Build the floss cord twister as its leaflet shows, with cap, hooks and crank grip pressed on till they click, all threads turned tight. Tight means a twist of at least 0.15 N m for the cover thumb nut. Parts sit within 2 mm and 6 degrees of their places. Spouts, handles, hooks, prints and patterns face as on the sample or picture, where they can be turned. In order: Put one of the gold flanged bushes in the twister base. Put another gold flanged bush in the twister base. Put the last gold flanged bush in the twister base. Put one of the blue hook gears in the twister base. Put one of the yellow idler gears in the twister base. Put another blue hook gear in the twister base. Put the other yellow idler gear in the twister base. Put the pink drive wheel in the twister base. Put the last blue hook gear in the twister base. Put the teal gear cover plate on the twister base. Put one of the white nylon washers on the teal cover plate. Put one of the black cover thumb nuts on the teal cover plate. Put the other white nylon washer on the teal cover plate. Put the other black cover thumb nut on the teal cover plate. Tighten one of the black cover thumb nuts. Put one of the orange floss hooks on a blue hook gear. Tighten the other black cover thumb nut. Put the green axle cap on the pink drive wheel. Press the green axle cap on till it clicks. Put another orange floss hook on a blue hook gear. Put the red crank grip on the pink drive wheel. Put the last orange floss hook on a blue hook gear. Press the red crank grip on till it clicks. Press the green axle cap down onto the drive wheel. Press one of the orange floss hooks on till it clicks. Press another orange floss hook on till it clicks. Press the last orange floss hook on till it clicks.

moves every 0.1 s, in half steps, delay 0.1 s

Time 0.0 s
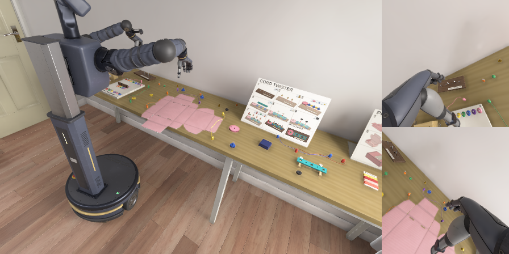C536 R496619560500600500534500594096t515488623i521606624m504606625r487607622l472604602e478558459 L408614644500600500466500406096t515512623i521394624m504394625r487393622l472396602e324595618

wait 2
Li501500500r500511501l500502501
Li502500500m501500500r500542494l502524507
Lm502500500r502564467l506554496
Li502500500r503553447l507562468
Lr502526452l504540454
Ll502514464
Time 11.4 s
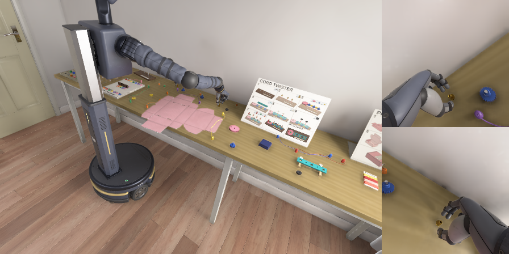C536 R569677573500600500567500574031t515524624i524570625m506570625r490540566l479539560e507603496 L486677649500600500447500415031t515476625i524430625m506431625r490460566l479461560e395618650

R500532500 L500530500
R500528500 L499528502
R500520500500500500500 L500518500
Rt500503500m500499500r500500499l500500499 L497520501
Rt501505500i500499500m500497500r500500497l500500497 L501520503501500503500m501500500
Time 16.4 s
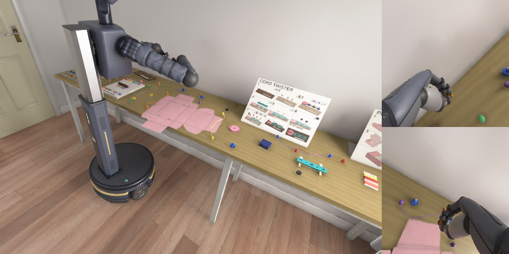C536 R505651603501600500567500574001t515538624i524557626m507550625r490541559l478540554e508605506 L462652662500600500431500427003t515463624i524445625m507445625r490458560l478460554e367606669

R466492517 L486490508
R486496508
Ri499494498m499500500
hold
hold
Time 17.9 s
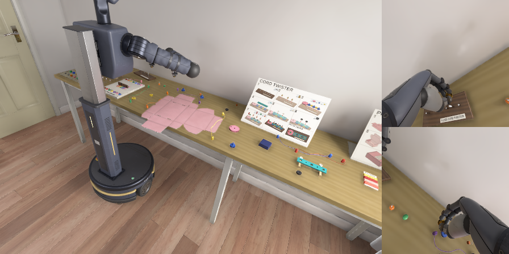C536 R474650640500600500541500591002t516537625i524556625m506551625r490541560l479540555e511606551 L418651682500600500456500410002t516463624i524446625m506446625r490458559l478459553e326605659

B499500560
L501498498m500502500 B499500549
B500500535
R503500497 B500500520
L504500500
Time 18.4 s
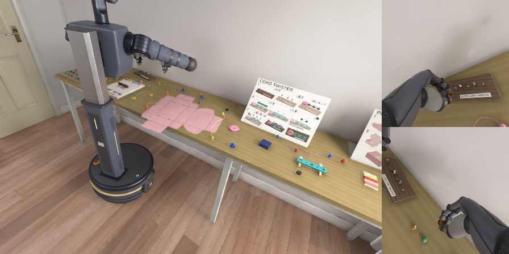C536 R457650653500600500526500597002t516537625i524556625m506551625r490541560l479540555e508606572 L395651686500600500471500404002t516463624i524446625m506446626r490458559l478459553e307605649

R503500497 L507500498
hold
hold
L497500501
hold
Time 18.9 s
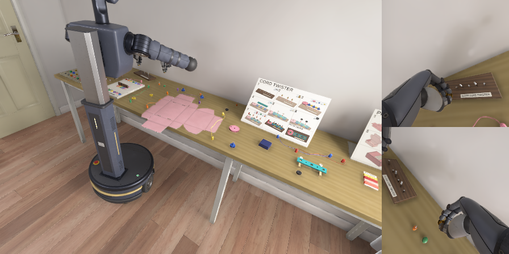C536 R457650653500600500526500597002t516537625i524556625m506551625r490541560l479540555e508606571 L396651686500600500471500404002t516463624i524446625m506446626r490458559l478459553e308605649

hold
Rt501504499 Lt499495499m500503498
hold
hold
L497500507
L497502518500504500500
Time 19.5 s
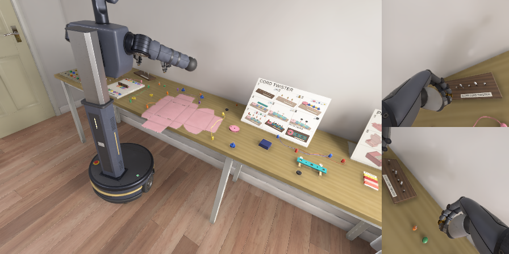C536 R457650653500600500526500597002t516537625i524556625m506551625r490541560l479540555e508606571 L396651686500600500471500404002t516463625i524446625m506446625r490458559l478459553e308605649

L494506540500508500500
L489510558500514500500
L487522576500518500500
L485536582501520498500
L488546560501516498500
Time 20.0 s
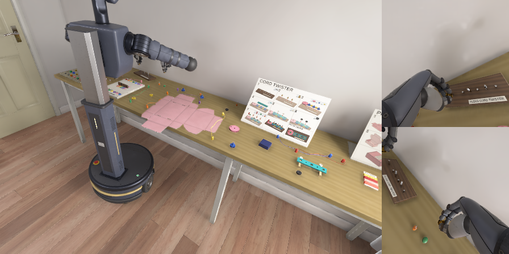C536 R457650653500600500526500597002t516537625i524556625m506551625r490541560l479540555e508606571 L393654700499600499460499408002t516463625i524446625m506446625r490458559l478459553e307605649

L494550528501510498500
L499540508
L500526500
L501512498502500501500t498495498i499503499m500502499e502498501
hold
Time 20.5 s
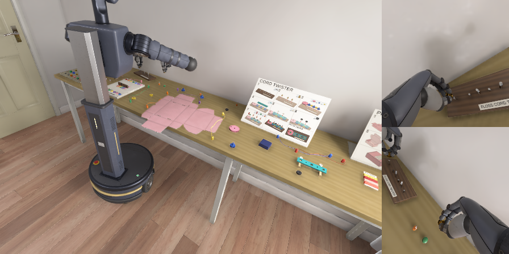C536 R457650653500600500526500597002t516537625i524556625m506551625r490541560l479540555e508606571 L392664706500600500454500411002t516463625i524446625m506446625r490458559l478459553e308607648

hold
hold
L501512498
L501522498
L501522498
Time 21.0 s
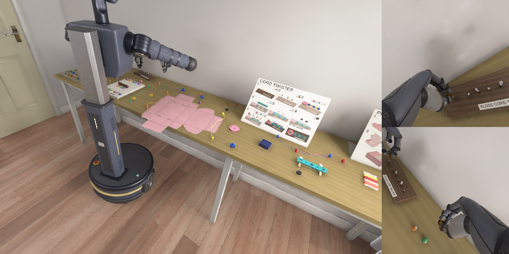C536 R457650653500600500526500597002t516537625i524556625m506551625r490541560l479540555e508606571 L392666706500600500454500411002t514463624i524446625m506446625r490458559l478459553e309608648

L500514500
L500510500
L500508500t501495499
L499514497
L499522497
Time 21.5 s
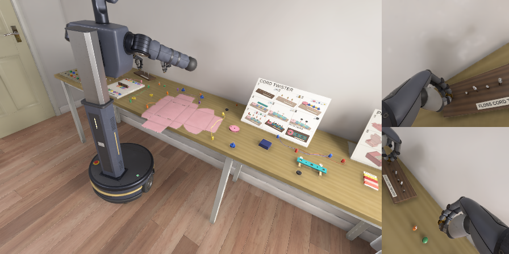C536 R457650653500600500526500597002t516537625i524556625m506551625r490541560l479540555e508606571 L392669706500600500454500411002t515463624i524446625m506446625r490458559l478459553e309610647

L500526500
Rt500505498 L500522500
L500514500
hold
hold
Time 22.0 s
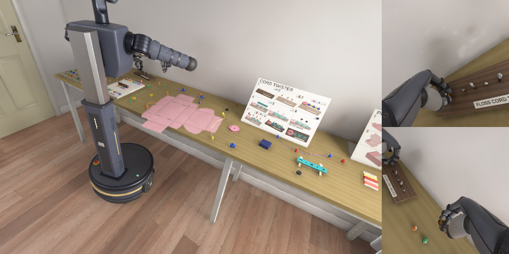C536 R457650653500600500526500597001t515538624i524556625m506551625r490541560l479540555e508606571 L392675706500600500454500411002t515463625i524446625m506446625r490458559l478459553e310612647

hold
R500498500 L500498500t500497499i499502499m500501499
L500496500t500499500i500501500m500501500
R494498504 L500492500t500502500i500498500m500498500
R488502508t502504499 L500484500t500503500i500497500m500497500
R476502519500502500500 L496470500500498500500t500504500i500496500m500496500
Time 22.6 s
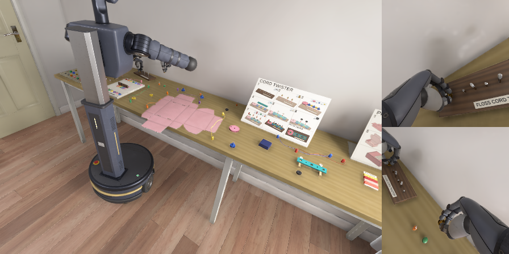C536 R456650654500600500526500597001t515538624i524556625m506551625r490541560l479540555e507607573 L392674706500600500454500411005t515464625i524445625m506444625r490458559l478459553e310611647

R464500529500506500500 L487460506500496500500t500507500i500491500m500491500r500500502l500500501
R444500541500508500500 L456460522500492500500r500500503l500500502
R432502550500510500500 L423468540498488499500m500494500r500500504l501502505e454472498
R426502556500510500500 L400478550498488499500e447474493
R425500558500510500500 L392488554500488500500e447478489
